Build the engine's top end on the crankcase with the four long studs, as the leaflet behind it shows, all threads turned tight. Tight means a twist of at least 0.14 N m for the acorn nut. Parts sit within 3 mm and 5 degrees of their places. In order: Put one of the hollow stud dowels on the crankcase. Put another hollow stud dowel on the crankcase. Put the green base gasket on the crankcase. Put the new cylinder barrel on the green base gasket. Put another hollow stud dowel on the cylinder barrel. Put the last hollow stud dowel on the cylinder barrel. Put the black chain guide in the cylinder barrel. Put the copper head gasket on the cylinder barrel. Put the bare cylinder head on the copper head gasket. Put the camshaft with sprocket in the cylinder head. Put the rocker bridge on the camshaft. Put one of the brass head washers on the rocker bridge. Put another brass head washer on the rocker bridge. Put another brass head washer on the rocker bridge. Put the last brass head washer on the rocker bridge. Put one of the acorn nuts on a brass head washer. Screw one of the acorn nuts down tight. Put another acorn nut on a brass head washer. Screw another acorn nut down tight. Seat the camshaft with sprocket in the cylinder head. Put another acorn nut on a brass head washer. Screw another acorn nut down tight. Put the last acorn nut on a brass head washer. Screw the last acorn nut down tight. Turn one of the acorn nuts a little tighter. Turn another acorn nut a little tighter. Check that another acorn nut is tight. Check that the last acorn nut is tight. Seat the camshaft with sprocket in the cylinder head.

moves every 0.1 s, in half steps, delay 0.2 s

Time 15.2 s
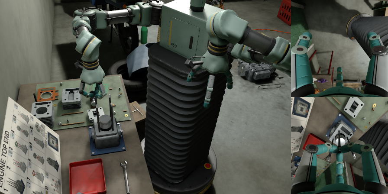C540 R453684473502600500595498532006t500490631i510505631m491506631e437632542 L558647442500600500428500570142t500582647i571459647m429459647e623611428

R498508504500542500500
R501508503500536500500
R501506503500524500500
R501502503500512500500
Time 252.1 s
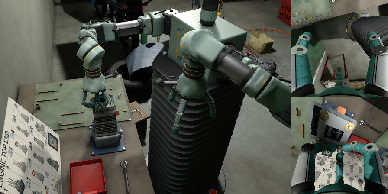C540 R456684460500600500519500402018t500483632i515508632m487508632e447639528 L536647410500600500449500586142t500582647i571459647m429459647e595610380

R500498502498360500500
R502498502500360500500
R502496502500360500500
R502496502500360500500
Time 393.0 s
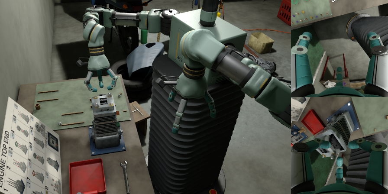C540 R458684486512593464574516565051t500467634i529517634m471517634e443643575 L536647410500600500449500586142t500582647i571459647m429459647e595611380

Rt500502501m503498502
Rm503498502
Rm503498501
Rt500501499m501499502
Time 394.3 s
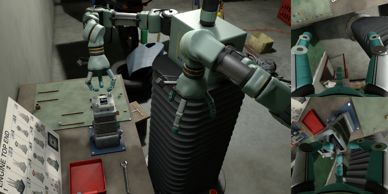C540 R458684486512593464574516565044t500475633i529517634m473516643e443643575 L536647410500600500449500586142t500582647i571459647m429459647e595611380

Rm498501502
Rm498501502
R500496502m497502502
R497492504502500500500
R495488505504500499500t500500501m498501501
R495486505506500499500
R495486505506500499500t500499501
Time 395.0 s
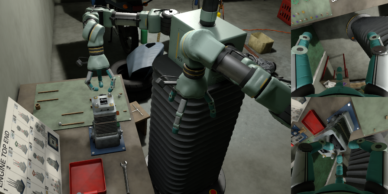C540 R458684486512593465574515565047t500475634i529517634m468518646e443643575 L536647410500600500449500586142t500582647i571459647m429459647e595611380

Rt500499502
Rt500499502
Rt500499502
Rt500499502
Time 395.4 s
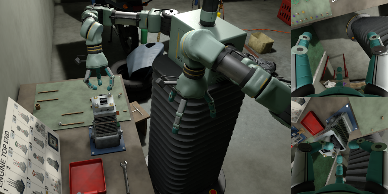C540 R457682487512594468575513565048t500474635i529517634m468519647e443640574 L536647410500600500449500586142t500582647i571459647m429459647e595611380

Rt500499502
Rt500499502
Rt500493505i504503505m495503502
Rt500477510i517510512m483510504
Rt500461510i527516513m470517502
Rt500455504i533519508m467519498
Ri528516501m476514496
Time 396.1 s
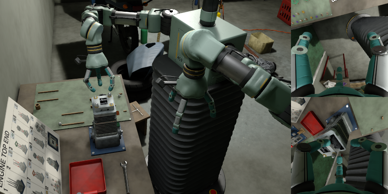C540 R457682487512594468574513565073t500459646i538522643m458524650e443640574 L536647410500600500449500586142t500582647i571459647m429459647e595611380

Rt500482497
hold
Rt500497499
hold
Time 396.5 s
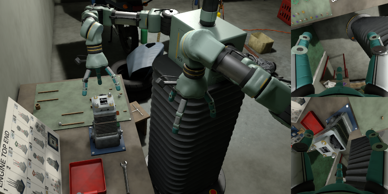C540 R457682487512594468574513565142t500420647i570541647m430541647e443640574 L536647410500600500449500586142t500582647i571459647m429459647e595611380

Rt500511500i493496501m506496500
Rt500513500i489493500m510494500
Ri490494500m510494500
Rt500507499i491495499m509495499
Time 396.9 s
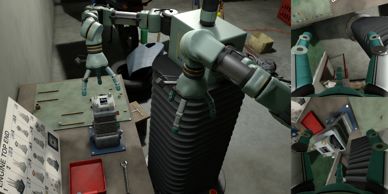C540 R457682487512594468574513565139t500424647i567539647m433539647e443640574 L536647410500600500449500586142t500582647i571459647m429459647e595611380

Rt500505500i490494500m509495500
Rt500505500i490494500m509495500
Rt500506500i490494500m510494500
Rt500507500i490494500m510494500
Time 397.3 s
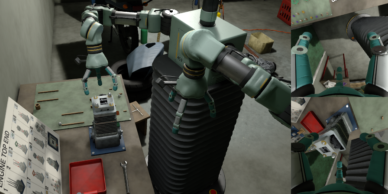C540 R457682487512594468574513565112t500434647i554531647m445532647e443640574 L536647410500600500449500586142t500582647i571459647m429459647e595611380

Rt500507500i490494500m510494500
Rt500508500i490494500m510494500
Rt500508500i490494500m510494500
Rt500509500i490494500m510494500
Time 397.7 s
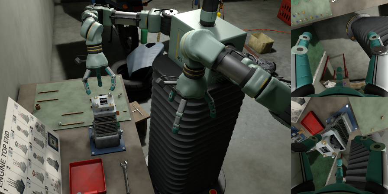C540 R457682487512594468574513565089t500442647i543525647m456525647e443640574 L536647410500600500449500586142t500582647i571459647m429459647e595611380

Rt500508500i496498500m505498500
Rt500511500i496498500m505497500
Rt500512500
Rt500502499i495497499m505497499
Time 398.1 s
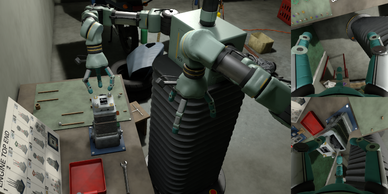C540 R457682487512594468574513565068t500453647i534519647m466520647e443640574 L536647410500600500449500586142t500582647i571459647m429459647e595611380

Rt500502500i499499500m501499500
Rt500504499i496498499m504498499
Rt500511498i491495497m510495497
Rt500501500i501500500m500501500
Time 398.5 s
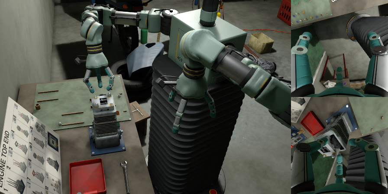C540 R457682487512594468574513565059t500459647i531518646m469518647e443640574 L536647410500600500449500586142t500582647i571459647m429459647e595611380

Rt500499501i504502501m496502501
Rt500497501
Ri503502501
hold
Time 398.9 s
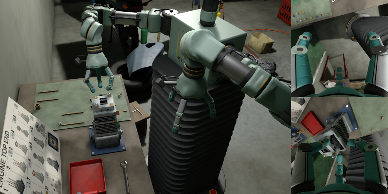C540 R457682487512594468574513565055t500463647i530517646m470517646e443640574 L536647410500600500449500586142t500582647i571459647m429459647e595611380

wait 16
R502498502500500498500
R502500500
R500502500502500498500
R500504498502500498500
R500506498505500497500
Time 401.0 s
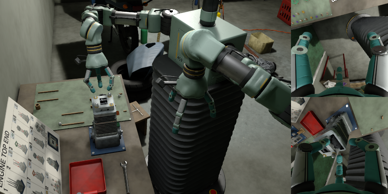C540 R457682487513594468575512565057t500463646i532518647m468518647e443640574 L536647410500600500449500586142t500582647i571459647m429459647e595611380

R502508498
R502508498505500497500
R502508498
R502504498502500498500
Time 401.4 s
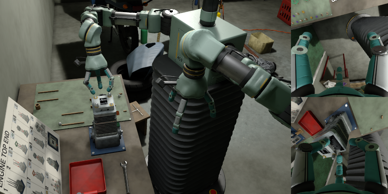C540 R457684486514594470575509566057t500463646i532518647m468518647e442641572 L536647410500600500449500586142t500582647i571459647m429459647e595611380

R502502500
hold
hold
hold
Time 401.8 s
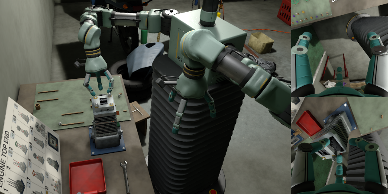C540 R457685485516595472575507566057t500463646i532518647m468518647e442641571 L536647410500600500449500586142t500582647i571459647m429459647e595611380

hold
R502504500500498500500
R504512499
R505516497500498498500
R504514499
R504510499
R502506500500498500500
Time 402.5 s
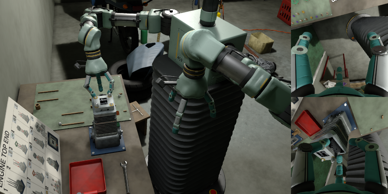C540 R457687485516595472574507567057t500463646i532518647m468518647e442642571 L536647410500600500449500586142t500582647i571459647m429459647e595611380

R502502500
hold
hold
Rt500505500i495497500m505497500
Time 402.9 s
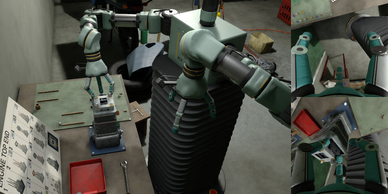C540 R458689484517595473574506567057t500464646i532518647m468518647e442643570 L536647410500600500449500586142t500582647i571459647m429459647e595611380

hold
hold
Rt500505500i496498500m504498500
Rt500501500i498499500
Rt500506498i492496497m508495497
